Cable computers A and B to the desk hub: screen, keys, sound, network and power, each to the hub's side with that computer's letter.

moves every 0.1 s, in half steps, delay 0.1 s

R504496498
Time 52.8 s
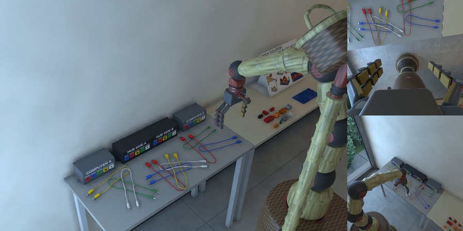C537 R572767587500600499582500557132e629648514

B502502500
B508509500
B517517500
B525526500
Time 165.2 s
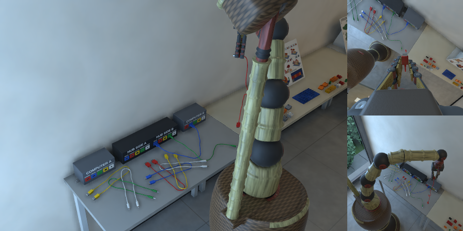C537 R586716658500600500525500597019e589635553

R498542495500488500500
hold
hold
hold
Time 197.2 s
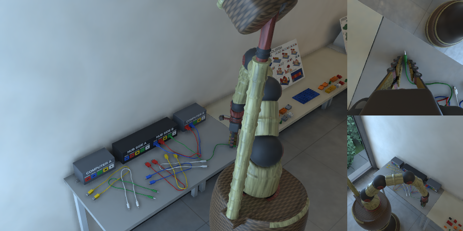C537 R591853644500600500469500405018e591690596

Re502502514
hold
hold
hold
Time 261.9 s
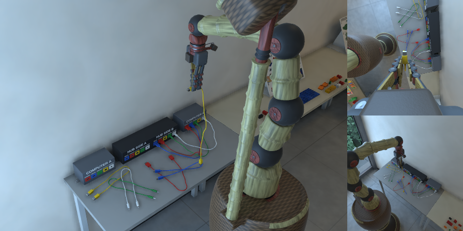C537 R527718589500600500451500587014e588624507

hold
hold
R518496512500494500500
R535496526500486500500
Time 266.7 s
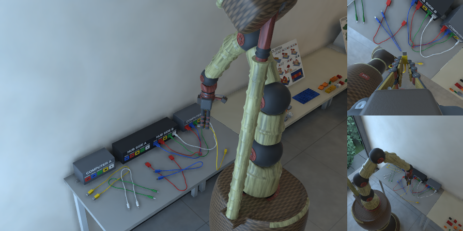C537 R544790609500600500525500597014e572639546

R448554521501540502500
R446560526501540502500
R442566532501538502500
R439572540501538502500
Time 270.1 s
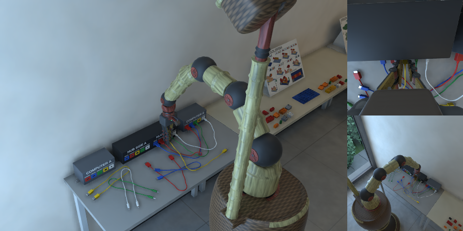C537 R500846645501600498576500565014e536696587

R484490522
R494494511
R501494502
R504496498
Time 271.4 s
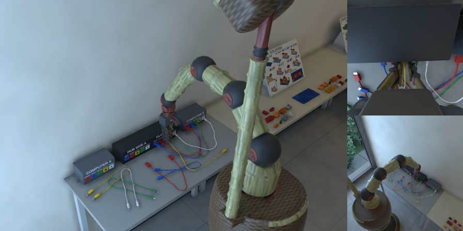C537 R499846645500600500576500565015e536696587

hold
hold
R504488500500502500500
R508468499500506500500
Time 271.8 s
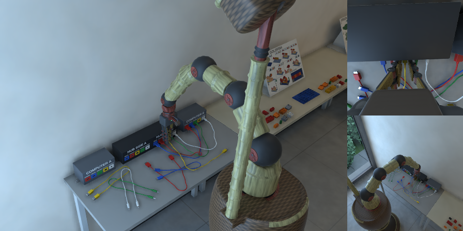C537 R500846645500600500576500565020e536696587

R523452497500514500500
R542452492500526500500
R561464489498534501507
R571478487498538501500
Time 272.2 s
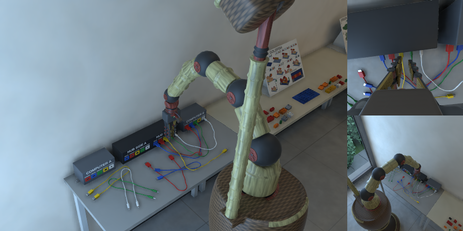C537 R505838644500600500584500555020e539689585

R577488486500540500500
R577494486500540500500
R578496483500540500500
R578498483500540500500
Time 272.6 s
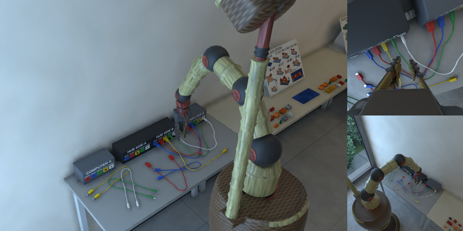C537 R518836642500600500594500533026e547682585

R578496483500540500500
R578498483499540498500
R578496483499540498500
R577498482500540500500
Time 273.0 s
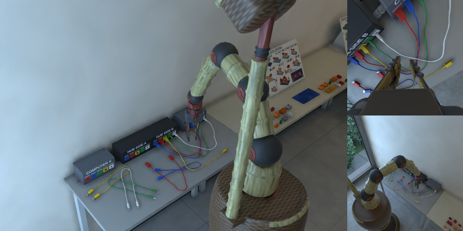C537 R535836639500600500600500502027e556678585

R578498483500540500500
R578496483500540500500
R578498483499540498500
R576498484500540500500
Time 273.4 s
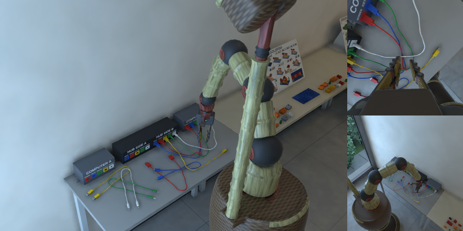C537 R551836635499600500597501474027e565675585

R576500484500540500500
R575502482500540500500
R573508481499538498500
R567514484499536498500
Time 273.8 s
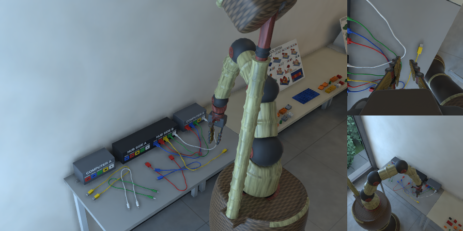C537 R566837633499600500586501448027e574674585

R558518488499532498500
R545516489500526500500
R529510492500518500500
R515502494
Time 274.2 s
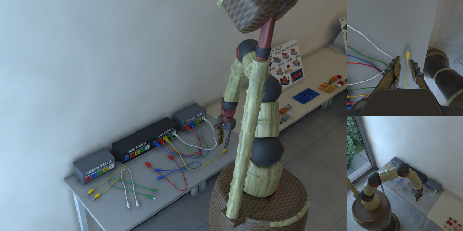C537 R577841631499600500573500432027e581675587

R503498497
hold
hold
hold
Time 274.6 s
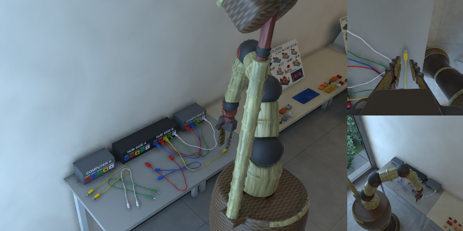C537 R578841630499600500572500430027e582676587

hold
R498496496
R498496495
hold
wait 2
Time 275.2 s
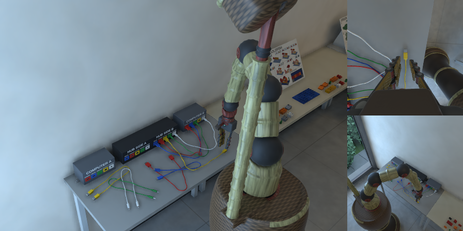C537 R577841630500600500572500430027e582676587

R501512497502502499500
R501528497
R500540496500502500500
R497540499
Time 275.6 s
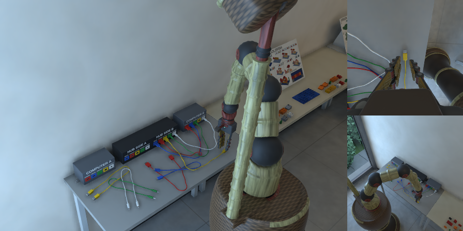C537 R578845630500600500571500430027e582678588

R499534498
R498522496
R501508497
hold
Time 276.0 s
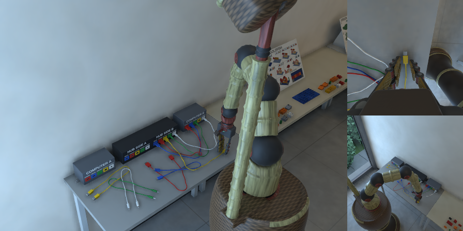C537 R577852630500600500571500429027e581684592

hold
R499496498500500500481
hold
hold
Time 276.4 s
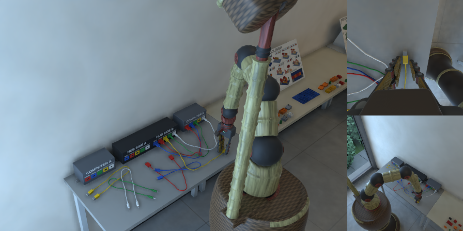C537 R578852630500600500571500429027e581684592

hold
hold
hold
hold
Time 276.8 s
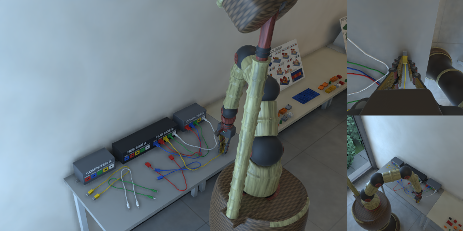C537 R578852630500600500571500429014e581684592

hold
hold
hold
R500476496500498500500
R501456497500492500500
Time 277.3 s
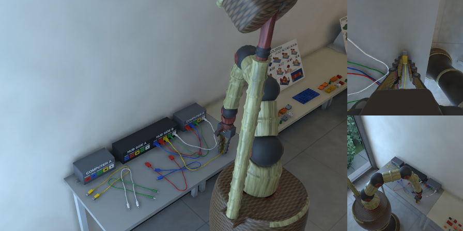C537 R578852630500600500571500429014e581684592

R508444503502482499500
R517448508499472498500
R513458520500464500500
R505468531500462500500
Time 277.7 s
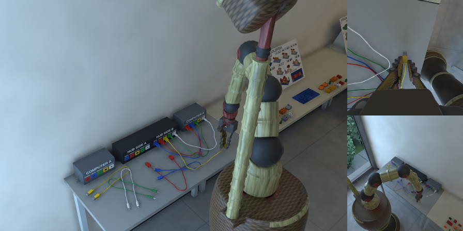C537 R580842631500600500580500440014e583677588

R493480538499462498500
R483486545499462498500
R475492548500462500500
R473496549502460499500
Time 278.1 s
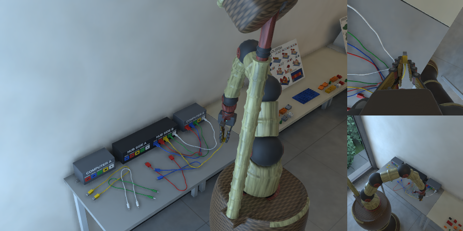C537 R578839640500600499593500464014e582677589

R474498551502460499500
R474498551503462501500
R474498551501462502500
R472496551500462500500
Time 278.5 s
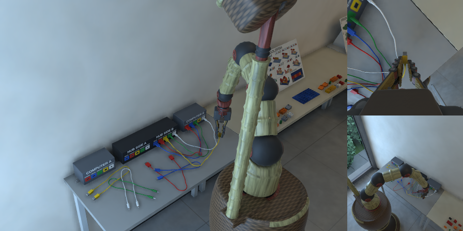C537 R572839650500600500600500490014e579681593

R472498550502462499500
R472498551502462499500
R474496551502462499500
R472496551501462502500
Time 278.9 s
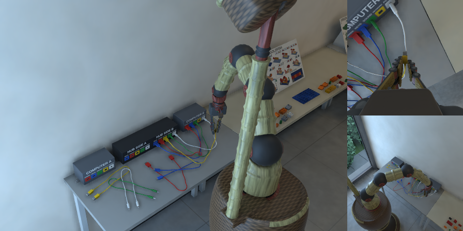C537 R567840661500600500599500517014e576686596

R472496550501462502500
R472498551502462499500
R472498551502462499500
R474500551502462499500
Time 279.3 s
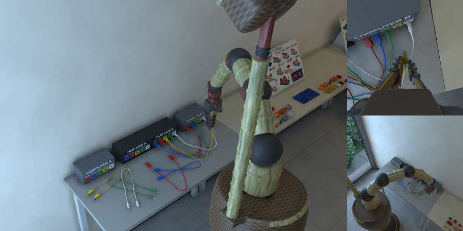C537 R561840672500600500590500543014e574692600

R473506549502464499500
R474512546502470499500
R478522536501480502500
R485524526501490502500
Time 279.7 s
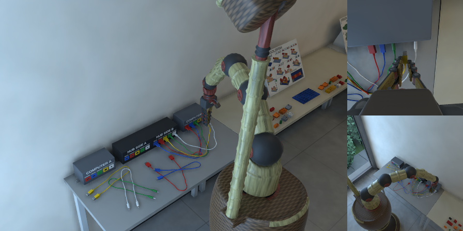C537 R556842682500600500578500562014e571701604

R492516512
hold
hold
hold
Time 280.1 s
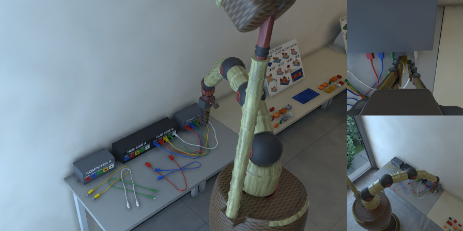C537 R555846685500600500577500564014e570707606

hold
R498496501
R493496505
R490496507
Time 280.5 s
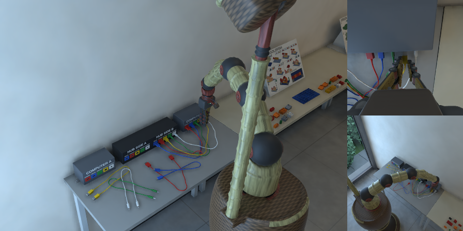C537 R555845685500600500577500564014e570707606

R489496509
R486496513
R484494518
R479492522
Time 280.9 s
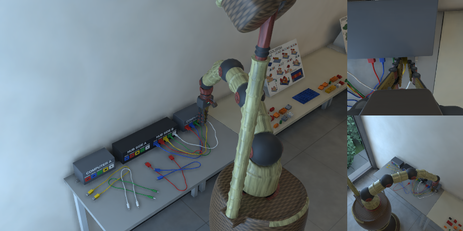C537 R552846688500600499577501564014e569709607

R478490525
R479490522
R486490517
R492492508
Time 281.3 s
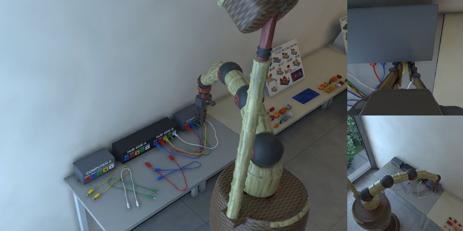C537 R551846689501600497577501564014e567713608

R500494500
R503494497505498502500
R504494494
hold
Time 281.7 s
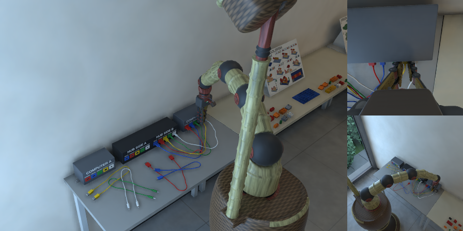C537 R551846689500600500576500565014e568711608

hold
R501494493500500500510
R502494495500500500506
hold
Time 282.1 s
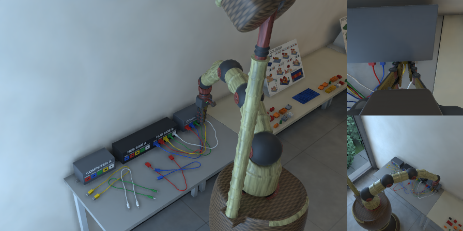C537 R551846689500600500576500565014e568710607

hold
hold
hold
R498494496
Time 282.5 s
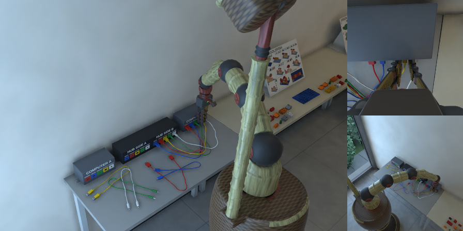C537 R551845689500600500576500565020e568710607

R497478493500498500500
R491460484500494500500
R477450462500484500500
R463452435500472500507
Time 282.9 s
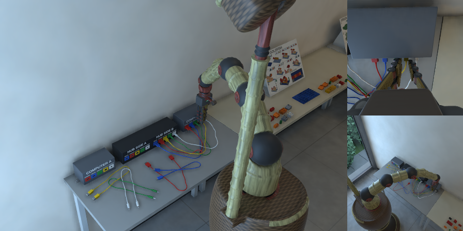C537 R550841687500600500574500567020e568707606

R451466412500466500500
R447482403500464500500
R445496400500464500500
R447498403500462500500
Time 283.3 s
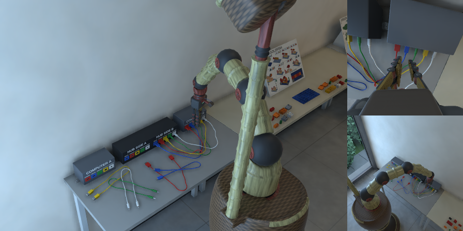C537 R541836670500600501557500582023e563693599

R447498403497462499500
R446496401497464499500
R445498400498464501500
R446496401500464500500
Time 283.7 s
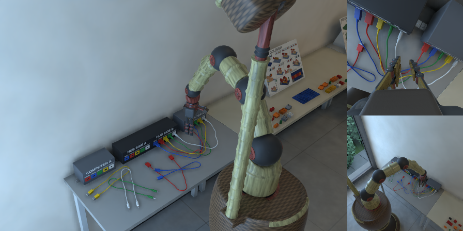C537 R530836651500600500534500594027e556685590

R447496403498462501500
R446496401498462501500
R446498401498464501500
R448498401500464500500
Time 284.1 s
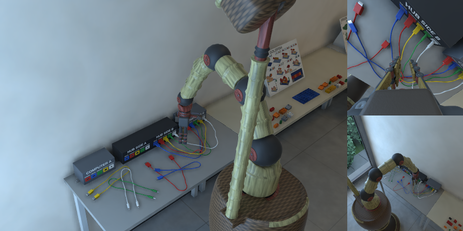C537 R519836631500600501509499600027e548679581

R449498402498464501500
R449498402498464501500
R447496405498464501500
R449498402498462501500
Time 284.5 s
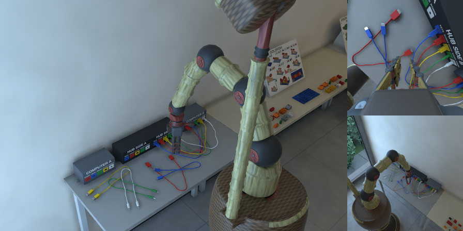C537 R508836612500600501484499599027e540675572

R449498402498464501500
R449502402498464501500
R452508410498464501500
R458516418498468501500
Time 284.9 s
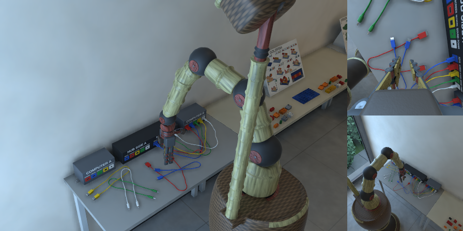C537 R498836593500600501459500591027e532673561

R467520434498474501500
R474518450499480503500
R488510473499488503500
R498502490
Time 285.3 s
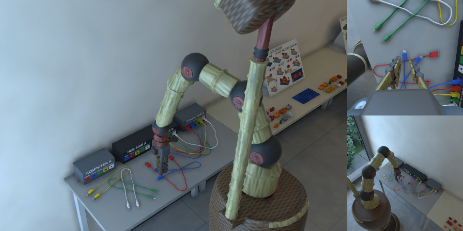C537 R491841580500600500444500583027e525675554

hold
hold
hold
hold
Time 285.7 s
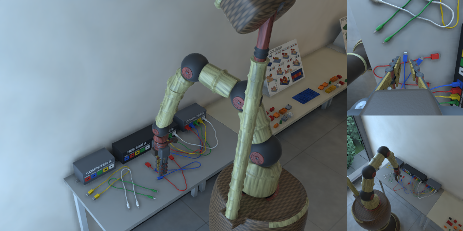C537 R491841580500600500443500582027e524675554

R503496501
hold
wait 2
R519498509500502500496
R537498519500506500500
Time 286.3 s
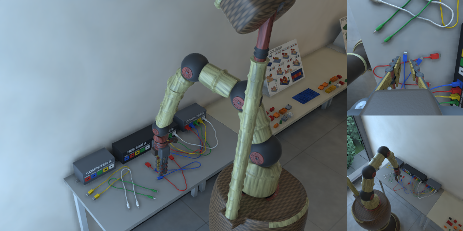C537 R491841580500600500443500582027e524675554

R559500529500510500500
R565506535500512500500
R550528524
R523546512502504499500
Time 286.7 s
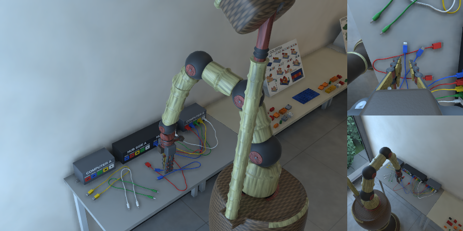C537 R500842585500600500448500585023e529675559

R504550500
R499536498
R493516494500502500500
R487502490500506500500
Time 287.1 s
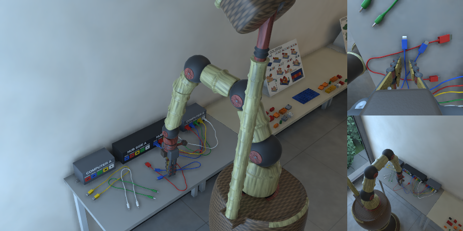C537 R503851587500600500450500586023e527682562

R479496487
R476496484
R473496483501502502500
R474496485501504502500
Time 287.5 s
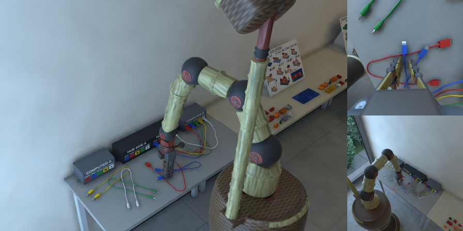C537 R499852584501600500452500588023e525683561

R479498487
R482498488498502501500
hold
hold
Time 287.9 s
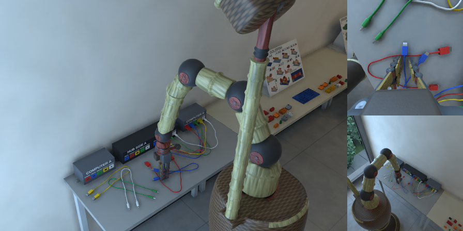C537 R494852582500600500453500589023e522684558

hold
hold
hold
hold
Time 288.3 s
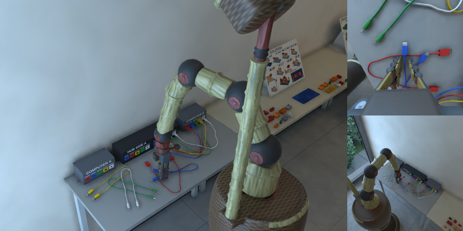C537 R493852582500600500454500589023e522684558

hold
R498484496500502500500
R491474495
R475476487
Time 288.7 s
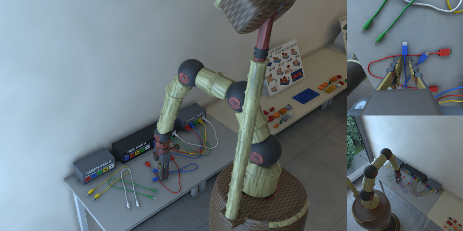C537 R493851581500600500454500589023e522683558

R461488480500502500500
R449496474
R450498476500502500500
R466510482
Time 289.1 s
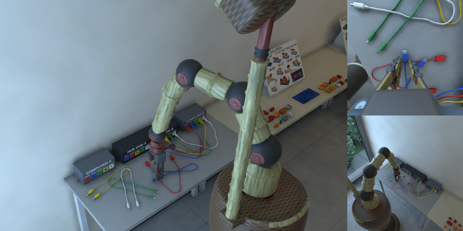C537 R486848578500600500455500589023e519682554

R485518491
R504514500
R517502508
R525496511
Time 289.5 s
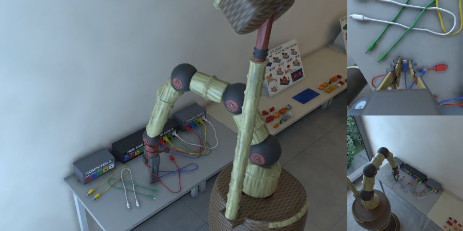C537 R481852576501600500456500590023e516685552

R526498510
R524500509
R521502508
R515502504500502500500
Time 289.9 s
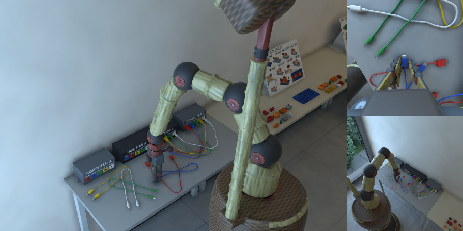C537 R485852578500600500456500590023e518685554

hold
hold
hold
R512500503
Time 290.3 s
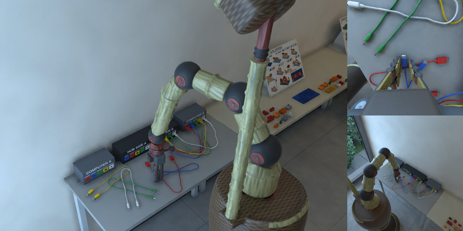C537 R487852579500600500456500590023e518685555

R518500507500500500486
R518500505
hold
hold
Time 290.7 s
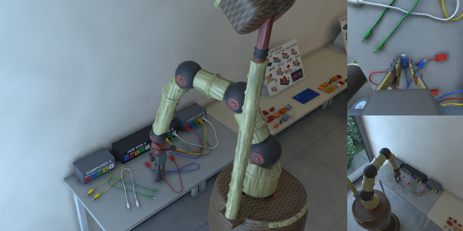C537 R489852580500600500456500590023e519685556

hold
hold
hold
hold
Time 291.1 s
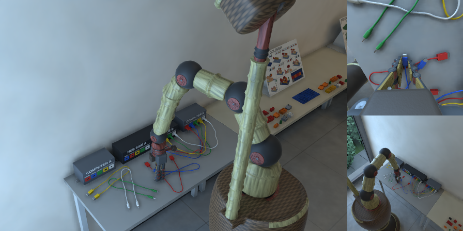C537 R489852580501600500457501590015e519685556

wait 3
R502500499501498502510
R502500499501498502504
hold
hold
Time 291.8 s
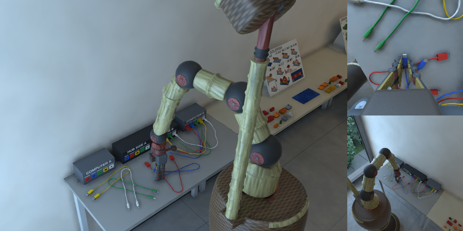C537 R489852579500600500456500590015e519685556

hold
hold
hold
R508500503
